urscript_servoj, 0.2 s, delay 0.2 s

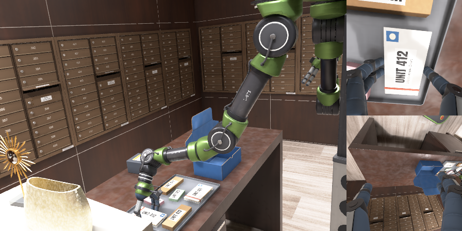R joints 75 16 128 34 -107 -156, 314 -567 413, 45 33 -83, -46 88 11, 126, tips 0 -75 146, 12 74 147, -12 74 147. L joints 20 22 54 -41 -74 -86, 535 462 21, 0 0 -100, -22 98 0, 75, tips 0 46 146, 12 -46 147, -12 -46 147. Torso joints 817. Base. Camera -342 1051 723, 72 -65 -26, -69 -72 -10
servoj([1.3042, 0.2828, 2.2367, 0.5979, -1.8707, -2.7286]) # right
rq_move(0) # right
set_thumb([0.000, -0.075, 0.146]) # right
set_index([0.012, 0.074, 0.147]) # right
set_middle([-0.012, 0.074, 0.147]) # right
servoj([0.3519, 0.3869, 0.9353, -0.7242, -1.2965, -1.5078]) # left
rq_move(102) # left
set_thumb([0.000, 0.046, 0.146]) # left
set_index([0.012, -0.046, 0.147]) # left
set_middle([-0.012, -0.046, 0.147]) # left
set_torso([0.817])
set_base([0.000, 0.000, 0.0000])

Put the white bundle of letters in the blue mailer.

servoj([0.3510, 0.3745, 0.9810, -0.7179, -1.3218, -1.5298]) # left
rq_move(136) # left
set_thumb([0.000, 0.032, 0.145]) # left
set_index([0.012, -0.036, 0.147]) # left
set_middle([-0.012, -0.036, 0.147]) # left
set_base([0.000, 0.000, -0.0001])
